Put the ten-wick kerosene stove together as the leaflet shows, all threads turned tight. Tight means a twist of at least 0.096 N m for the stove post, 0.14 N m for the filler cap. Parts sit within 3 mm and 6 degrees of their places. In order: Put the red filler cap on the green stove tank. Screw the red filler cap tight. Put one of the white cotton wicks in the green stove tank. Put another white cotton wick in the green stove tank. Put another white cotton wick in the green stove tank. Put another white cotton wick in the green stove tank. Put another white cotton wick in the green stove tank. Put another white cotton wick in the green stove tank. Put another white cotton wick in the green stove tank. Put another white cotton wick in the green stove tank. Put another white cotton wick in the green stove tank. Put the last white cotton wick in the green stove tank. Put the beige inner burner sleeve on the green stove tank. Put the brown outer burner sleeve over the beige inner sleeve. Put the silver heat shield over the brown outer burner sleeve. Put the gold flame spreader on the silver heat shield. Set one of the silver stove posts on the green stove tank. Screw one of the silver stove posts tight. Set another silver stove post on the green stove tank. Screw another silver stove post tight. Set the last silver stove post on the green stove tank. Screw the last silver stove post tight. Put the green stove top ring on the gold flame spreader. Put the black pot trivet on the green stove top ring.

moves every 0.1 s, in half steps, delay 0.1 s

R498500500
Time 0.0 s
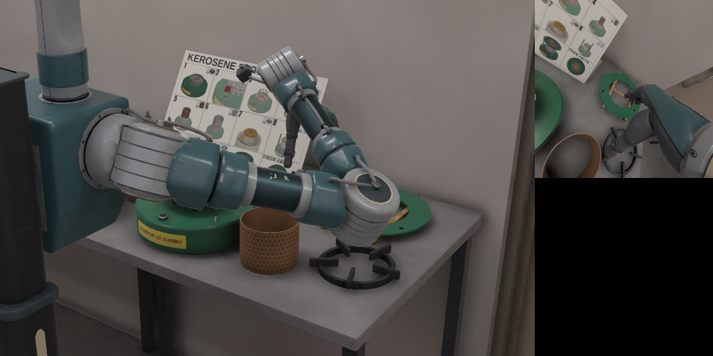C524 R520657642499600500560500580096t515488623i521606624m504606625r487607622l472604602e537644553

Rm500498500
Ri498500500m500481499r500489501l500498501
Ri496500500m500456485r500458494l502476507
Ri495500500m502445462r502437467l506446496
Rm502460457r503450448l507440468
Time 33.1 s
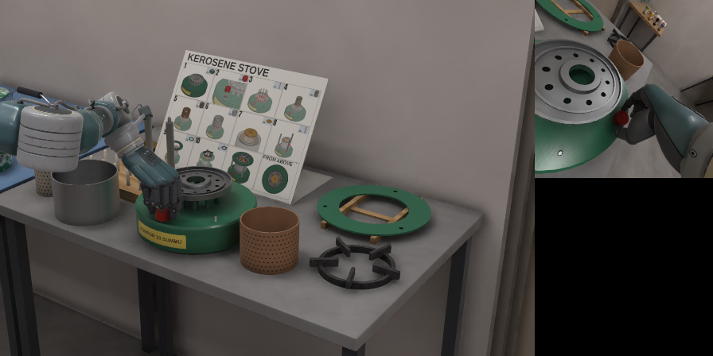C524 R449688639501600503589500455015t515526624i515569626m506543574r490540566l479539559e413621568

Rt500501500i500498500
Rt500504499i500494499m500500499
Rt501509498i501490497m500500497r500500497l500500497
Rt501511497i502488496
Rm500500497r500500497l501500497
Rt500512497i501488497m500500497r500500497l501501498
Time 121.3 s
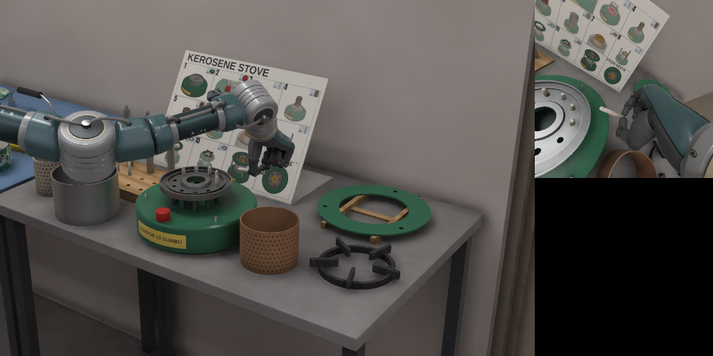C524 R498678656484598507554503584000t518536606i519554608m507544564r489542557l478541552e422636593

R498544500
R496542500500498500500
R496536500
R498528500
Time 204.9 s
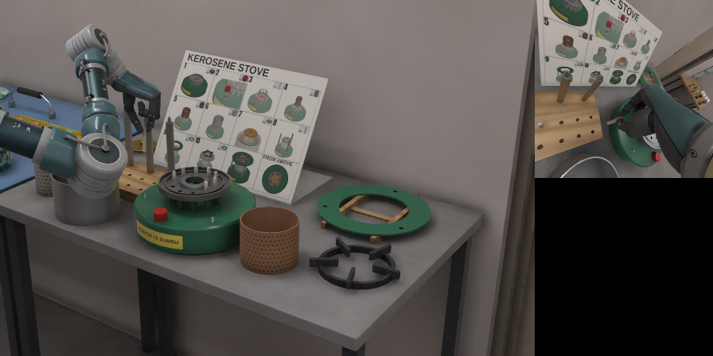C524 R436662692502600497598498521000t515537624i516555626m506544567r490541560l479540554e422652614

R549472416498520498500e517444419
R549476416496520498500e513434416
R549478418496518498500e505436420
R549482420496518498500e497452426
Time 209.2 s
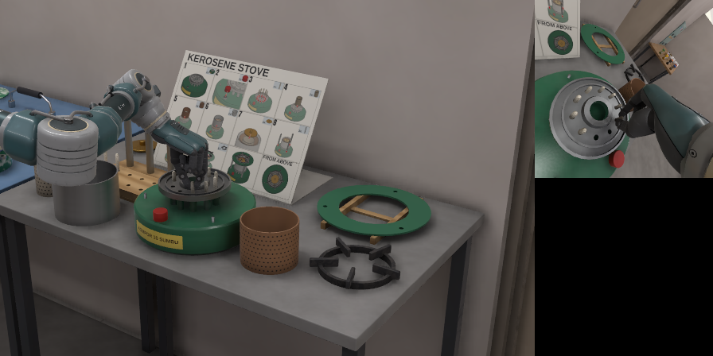C524 R463676649506600493599493487000t516537624i516555626m506544567r490542559l478541553e418628573

R498502500t499500500i500499500
Rt500499500i500501500
R496500500t500498500i500502500
R496486500t501498500i500502500
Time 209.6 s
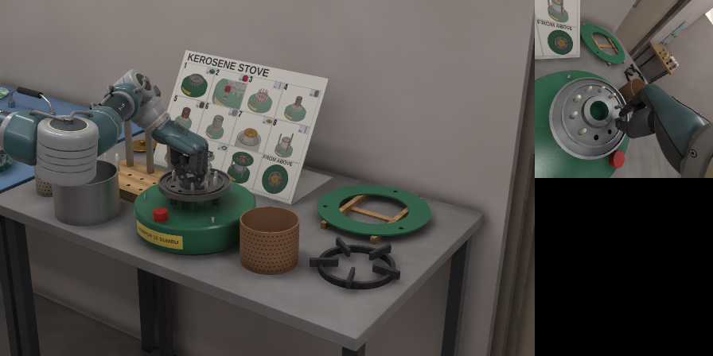C524 R463677649506600493599493487000t515535625i516557626m506544567r490542559l478541553e418628573

R496474502t501497500i500503500
R492468510502498500500t500495500i499507500m500500502r500500502l500500502
R485470521502494500500r500499505
R470478539500486500500m500500502l501498503
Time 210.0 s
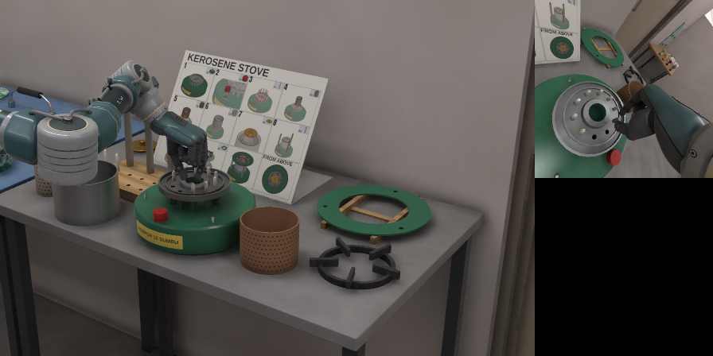C524 R462670651506600494599493489008t516531625i516563626m506544568r490541561l478541555e419628573

R456488558500480502500m500500502r500499504l501498503
R447496574502474502500m500500502l500498503
R443504580502472502500m500500502r500500502l500500502e514536553
R439510582502472502500m500500502l500500502e512538559
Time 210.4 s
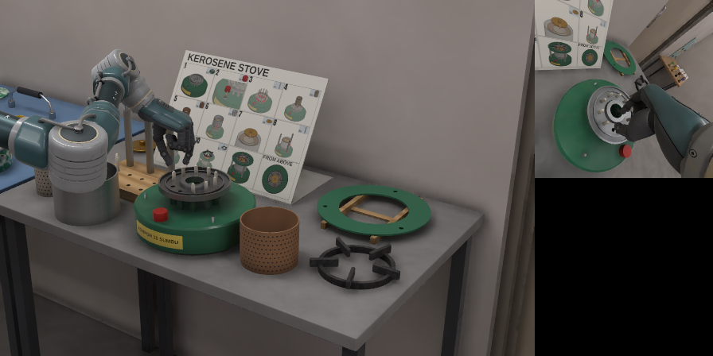C524 R451669666506600496600495507010t515530624i515565626m506544570r490540565l479539558e421636583

R439512584502472504500m500500502e512534561
R439514584502472504500m500500502e507536564
R441516584502472502500m500500502e505534564
R441518582502472502500m500500502e501534564
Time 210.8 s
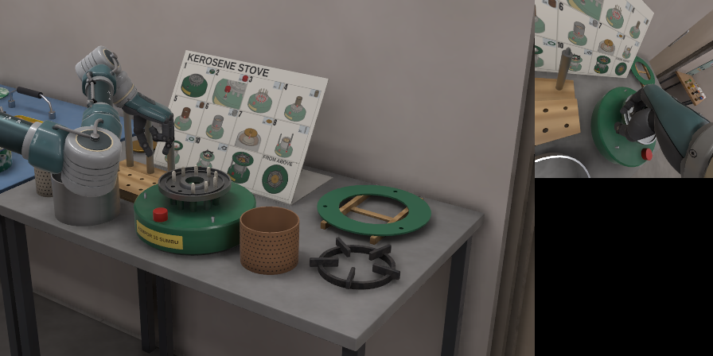C524 R439672684504600497596497528010t515530624i515565626m507544573r490540566l479539560e423644597

R443516578502472504500
R443518576502472504500
R445518574502474502500
R449520570502476502500
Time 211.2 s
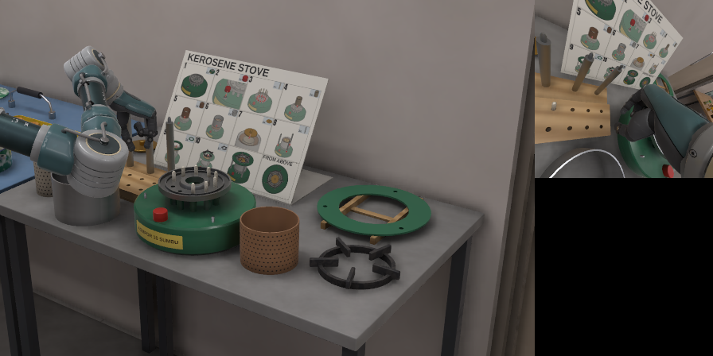C524 R427675701502600499589499547010t515530624i515565626m507544574r490540566l479539560e422650611

R451520568502478502500
R453522564502478502500
R454524560502478502500
R460528552502482502500e489512538
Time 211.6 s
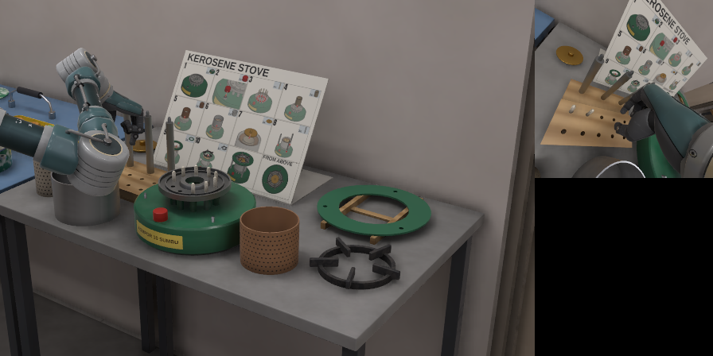C524 R417680715501600500579500561010t515530624i515565626m507544574r490540566l479539560e420655622

R464530547502484502500e489510532
R475536533502488500500e489514520
R483544517500494500500
R494540506500498500500
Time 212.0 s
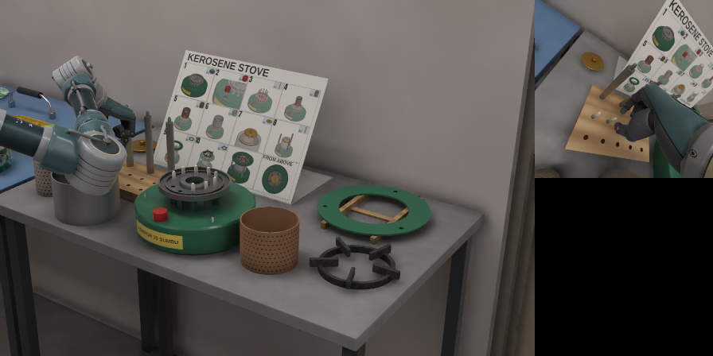C524 R411688722500600500574500567010t515530624i515565626m507544574r490540566l479539560e417658627

R496530502
R496516500
hold
hold
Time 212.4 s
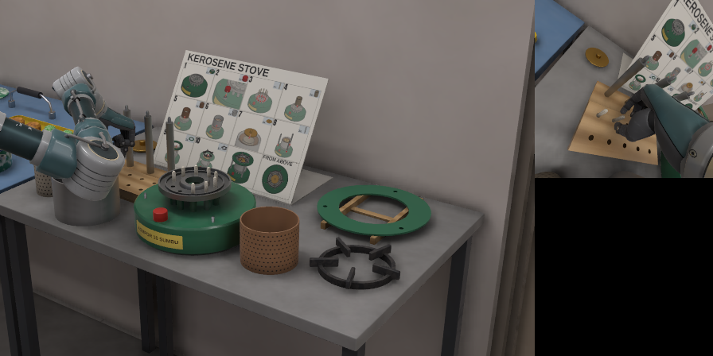C524 R411692723500600500574500568010t515530624i515565626m507544574r490540566l479539560e417660626

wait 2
Rt500505500i501494500
hold
Rt499505500i500493500
Rt499505500i500494500
Rt500505500i501494500
